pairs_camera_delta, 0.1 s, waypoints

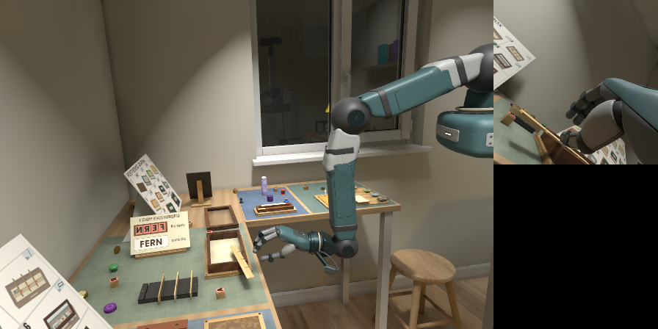R 40 250 844, -82 55 15, -56 -81 -14, 20, tips 15 29 124, 24 65 126, 7 64 125. Base. Camera 503, -5 -98 -21

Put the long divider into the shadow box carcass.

position x=-4 y=+8 z=+2 rotation rx=+0.7 ry=-0.7 rz=+3.0 grip=-1 thumb thumb_x=+0 thumb_y=+0 thumb_z=+0 index index_x=+0 index_y=-1 index_z=+0 | base forward=+0 left=+0 turn_left=+0.0
